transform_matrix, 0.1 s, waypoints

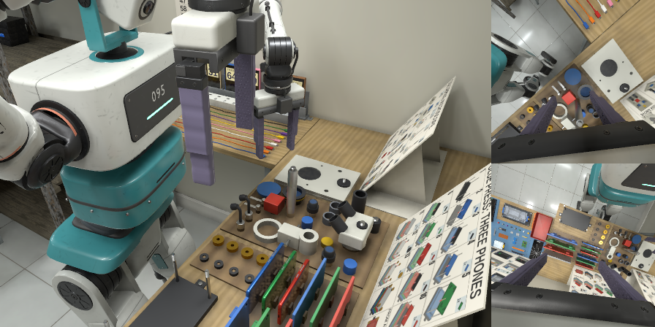R 384 -217 1256, 0 0 -100, 0 100 0, 128. L 328 231 978, 0 0 -100, 69 72 0, 82. Base. Camera 551 -603 1503, -29 78 -55, 94 33 -2
right matrix: -1.000 0.000 -0.001 0.384 0.000 1.000 0.002 -0.217 0.001 0.002 -1.000 1.256; gripper: 0.128
left matrix: -0.720 0.694 -0.004 0.328 0.694 0.720 -0.001 0.231 0.002 -0.004 -1.000 0.978; gripper: 0.082
base: 0.000 0.000 0.000

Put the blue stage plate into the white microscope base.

right matrix: -1.000 0.000 0.000 0.383 0.000 1.000 0.001 -0.217 0.000 0.001 -1.000 1.255
left matrix: -0.669 0.743 -0.005 0.318 0.743 0.669 0.001 0.237 0.004 -0.003 -1.000 0.949
